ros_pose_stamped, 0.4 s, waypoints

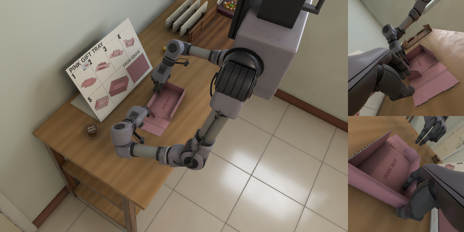R 397 -90 16, 10 -1 -99, 11 99 0, 41, tips 14 16 124, 23 74 124, 5 71 124, -12 43 56, -28 41 51. L 374 143 58, 0 -44 -90, 1 90 -44, 26, tips 15 -27 125, 22 -68 126, 5 -67 125, -11 -40 66, -27 -37 60. Base. Camera 10 874 1292, 17 -54 -82, -92 -40 7
right_pose: {position: {x: 0.3971, y: -0.0904, z: 0.0164}, orientation: {x: 0.055, y: 0.997, z: -0.004, w: 0.053}}
right_gripper: {position: 0.0412}
right_thumb: {thumb_x: 0.0142, thumb_y: 0.0162, thumb_z: 0.1244}
right_index: {index_x: 0.0229, index_y: 0.0736, index_z: 0.1241}
right_middle: {middle_x: 0.0050, middle_y: 0.0711, middle_z: 0.1239}
right_ring: {ring_x: -0.0118, ring_y: 0.0429, ring_z: 0.0558}
right_little: {little_x: -0.0279, little_y: 0.0407, little_z: 0.0506}
left_pose: {position: {x: 0.3740, y: 0.1426, z: 0.0584}, orientation: {x: 0.005, y: 0.974, z: -0.228, w: 0.003}}
left_gripper: {position: 0.0256}
left_thumb: {thumb_x: 0.0151, thumb_y: -0.0266, thumb_z: 0.1248}
left_index: {index_x: 0.0223, index_y: -0.0676, index_z: 0.1256}
left_middle: {middle_x: 0.0050, middle_y: -0.0668, middle_z: 0.1251}
left_ring: {ring_x: -0.0113, ring_y: -0.0400, ring_z: 0.0662}
left_little: {little_x: -0.0270, little_y: -0.0375, little_z: 0.0601}
base: {forward: 0.0000, left: 0.0000, turn_left: 0.000}

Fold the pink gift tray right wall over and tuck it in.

right_pose: {position: {x: 0.3963, y: -0.0922, z: 0.0047}, orientation: {x: 0.056, y: 0.997, z: -0.020, w: 0.056}}
right_gripper: {position: 0.0265}
right_thumb: {thumb_x: 0.0152, thumb_y: 0.0292, thumb_z: 0.1224}
right_index: {index_x: 0.0229, index_y: 0.0706, index_z: 0.1243}
right_middle: {middle_x: 0.0050, middle_y: 0.0707, middle_z: 0.1236}
right_ring: {ring_x: -0.0116, ring_y: 0.0429, ring_z: 0.0557}
right_little: {little_x: -0.0277, little_y: 0.0408, little_z: 0.0505}
left_pose: {position: {x: 0.3742, y: 0.1579, z: 0.0444}, orientation: {x: 0.005, y: 0.974, z: -0.227, w: 0.003}}
left_gripper: {position: 0.0252}
left_thumb: {thumb_x: 0.0150, thumb_y: -0.0265, thumb_z: 0.1248}
left_index: {index_x: 0.0223, index_y: -0.0670, index_z: 0.1256}
left_middle: {middle_x: 0.0050, middle_y: -0.0670, middle_z: 0.1252}
left_ring: {ring_x: -0.0113, ring_y: -0.0400, ring_z: 0.0661}
left_little: {little_x: -0.0270, little_y: -0.0375, little_z: 0.0604}
